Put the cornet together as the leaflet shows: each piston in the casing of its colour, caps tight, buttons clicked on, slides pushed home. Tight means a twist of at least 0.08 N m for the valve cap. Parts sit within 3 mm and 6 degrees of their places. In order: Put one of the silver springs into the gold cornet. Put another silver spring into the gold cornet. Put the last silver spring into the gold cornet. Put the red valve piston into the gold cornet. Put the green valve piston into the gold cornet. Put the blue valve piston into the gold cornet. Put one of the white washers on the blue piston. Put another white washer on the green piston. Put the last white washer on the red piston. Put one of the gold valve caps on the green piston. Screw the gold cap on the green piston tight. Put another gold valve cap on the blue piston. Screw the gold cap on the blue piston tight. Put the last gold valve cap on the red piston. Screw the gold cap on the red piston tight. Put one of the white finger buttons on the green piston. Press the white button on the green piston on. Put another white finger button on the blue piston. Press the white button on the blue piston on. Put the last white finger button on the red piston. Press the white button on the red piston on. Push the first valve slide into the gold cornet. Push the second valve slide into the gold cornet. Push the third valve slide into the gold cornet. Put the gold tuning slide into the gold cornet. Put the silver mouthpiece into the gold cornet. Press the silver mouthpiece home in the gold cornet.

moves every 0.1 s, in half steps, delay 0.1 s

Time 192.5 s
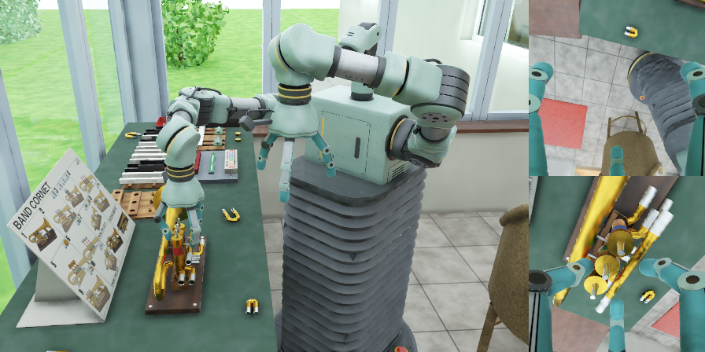C524 R453641478500600500600500507058t500463647i532519647m468519647e453583549 L513589451500600500426500568142t500582647i571459647m429459647e581549457

R520498459
R540498479t500499500
R536498508
R522496527
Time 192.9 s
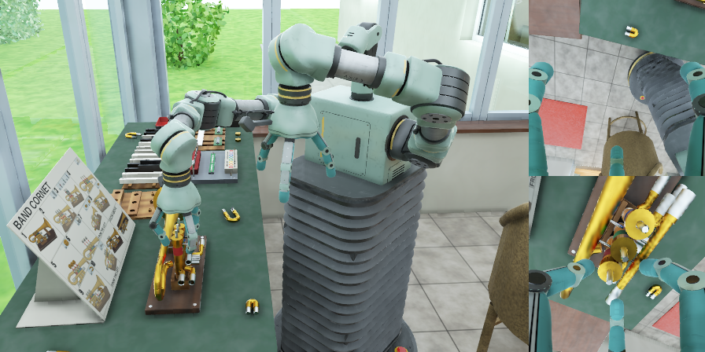C524 R452641472500600500600500507057t500463646i532519647m468519647e458584543 L513589451500600500426500568142t500582647i571459647m429459647e581550457

R510498540
R503498545t500505499
R485498535t500508499
R468498512t500510498
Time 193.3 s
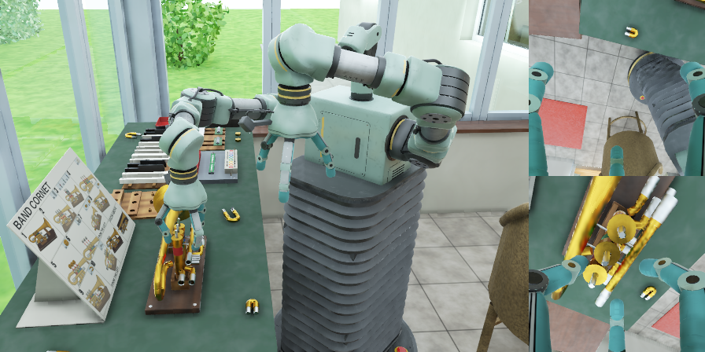C524 R455641476499600500600501507062t500456648i532519647m468519647e454583548 L513589451500600500426500568142t500582647i571459647m429459647e581549457

R469498478t500508499
R483498453t500501500
R499498456t500498501
R504498474
